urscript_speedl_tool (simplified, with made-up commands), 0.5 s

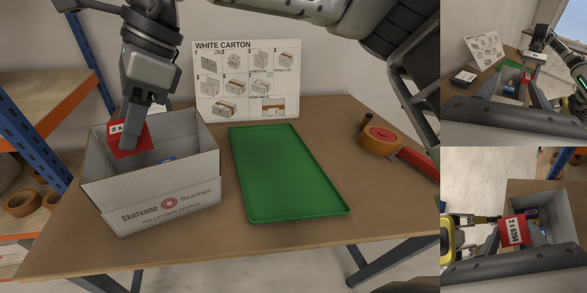R -140 166 229, -43 88 -21, -41 1 91, 55. L -336 36 228, 85 31 43, 45 1 -89, 63. Base. Head -20 41. Camera 428, 0 66 75, 100 0 0

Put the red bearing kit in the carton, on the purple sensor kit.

right: speedl(in_tool([0.041, 0.130, 0.138, -0.05, 0.14, 0.05]), a=5)
right: rq_move(149)
left: speedl(in_tool([0.000, 0.000, 0.000, 0.00, 0.00, 0.00]), a=5)
left: rq_move(109)
set_base([0.000, 0.000, 0.000])
set_head([0.00, 0.00])
